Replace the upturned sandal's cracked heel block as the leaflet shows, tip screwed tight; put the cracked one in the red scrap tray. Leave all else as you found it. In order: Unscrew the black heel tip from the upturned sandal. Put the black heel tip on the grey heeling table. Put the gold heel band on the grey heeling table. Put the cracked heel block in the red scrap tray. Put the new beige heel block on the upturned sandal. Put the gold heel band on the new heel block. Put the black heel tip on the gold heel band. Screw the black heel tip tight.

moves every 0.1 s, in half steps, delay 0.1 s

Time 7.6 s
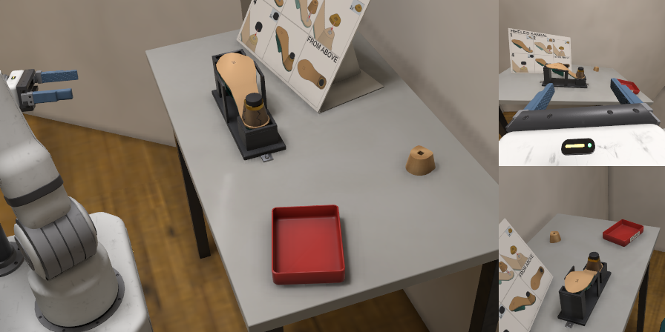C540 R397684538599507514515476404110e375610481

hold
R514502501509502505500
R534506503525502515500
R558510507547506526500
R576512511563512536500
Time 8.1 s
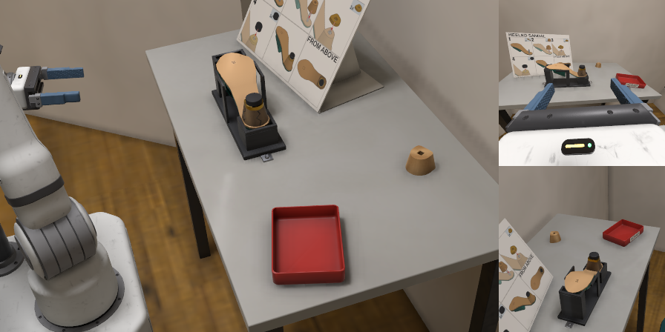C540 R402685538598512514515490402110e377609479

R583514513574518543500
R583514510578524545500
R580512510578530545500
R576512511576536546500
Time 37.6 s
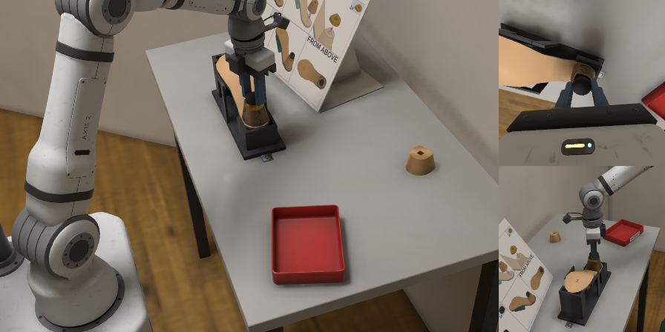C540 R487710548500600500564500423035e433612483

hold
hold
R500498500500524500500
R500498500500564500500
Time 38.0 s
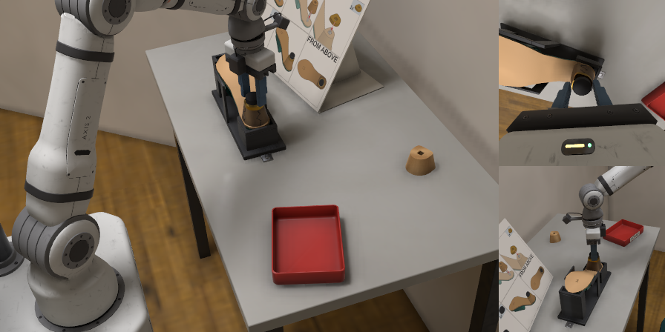C540 R487710548500600500564500423043e433612483

R500500500500594500500
R500500500500604500500
R500500500500604500500
R500498500500604500500
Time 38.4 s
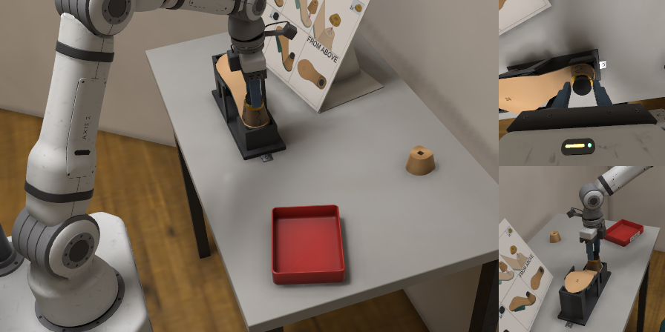C540 R487710548500600500509500400043e433612483

R499500498498606501500
R500500500498606501500
R500500500500604500500
R500500500500604500500
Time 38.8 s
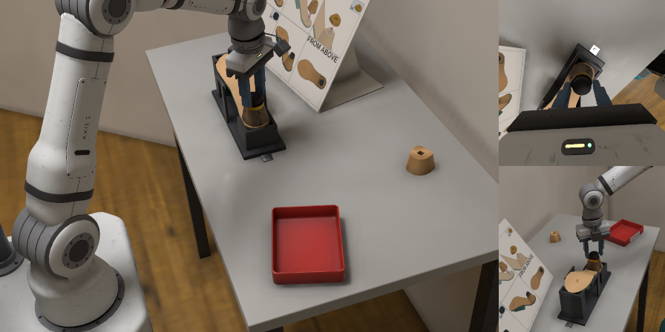C540 R487710548500600500436500423043e433612483

R499498498500604500500
R500500500500604500500
R500500500500604500500
R500500500498606501500
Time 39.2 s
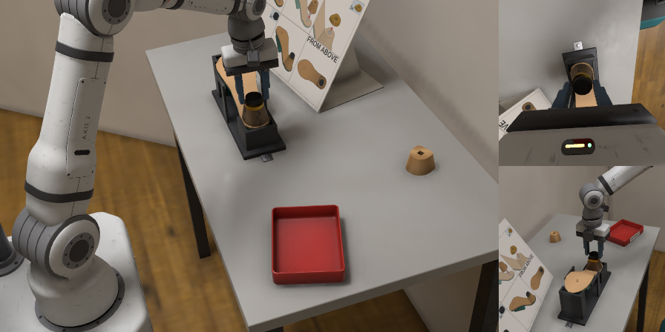C540 R487710548500600500401500490043e433612483

R500500500498606501500
R500500500500604500500
R500498500500604500500
R500498500500604500500
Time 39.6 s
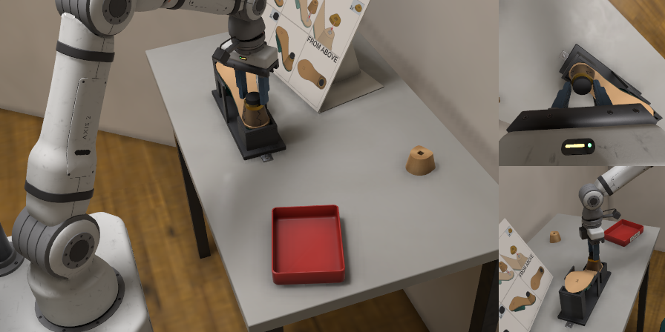C540 R487710548500600500422500563043e433612484

R500500500500606500500
R500500500500606500500
R500500500500604500500
R500500500500604500500
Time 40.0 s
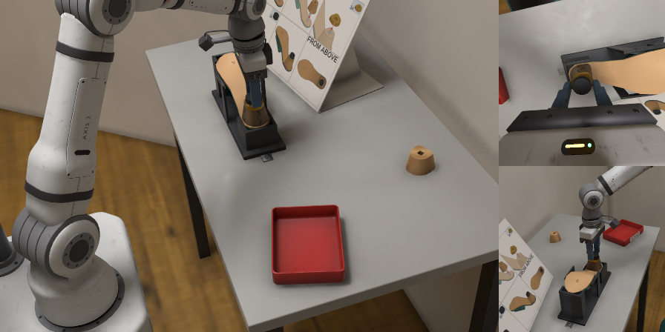C540 R487710548500600500489500599043e433612484

R500500500500604500500
R499500498500604500500
R499500498500606500500
R500498500500606500500
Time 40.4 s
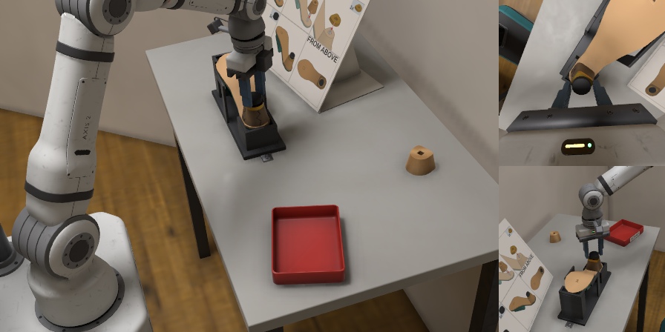C540 R487710548500600500562500578043e433612484

R500498500500604500500
R500500500500604500500
R500500500500582500500
R500500500500540500500
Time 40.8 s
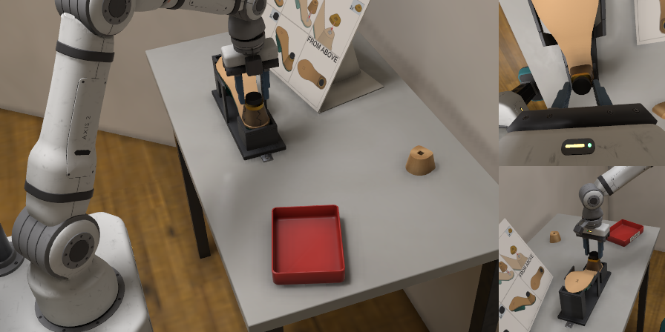C540 R487710548500600500599500512043e433612483

hold
hold
R500500500500500500460
R500500500500500500460
R500500500500500500460
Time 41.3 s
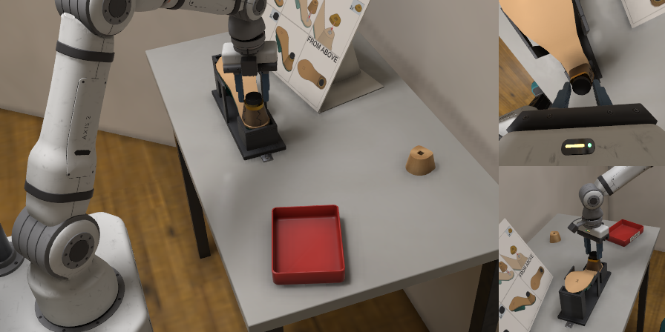C540 R487710548500600500600500494043e433612483

R500498500500500500460
hold
hold
R500498500500492500500
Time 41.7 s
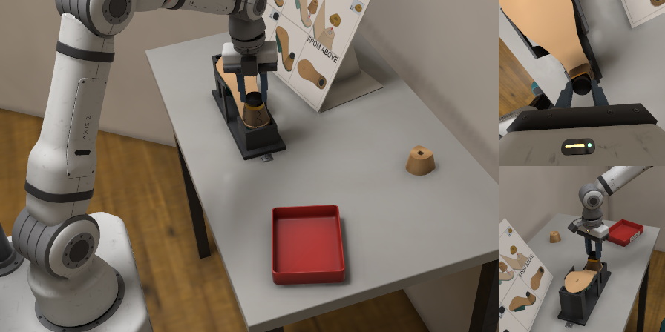C540 R487710548500600500600500494035e433612483

R500498500500456500500
R500498500502418499500
R500500500502400499500
R500498500500396500500
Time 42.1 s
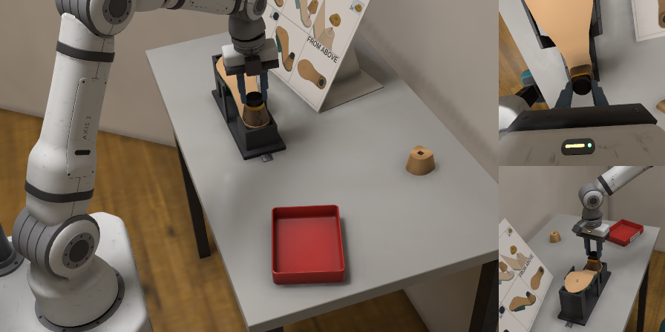C540 R487710548500600500597500525034e433612483

R500498500500394500500
R500498500502394499500
R500498500502396499500
R500500500500396500500
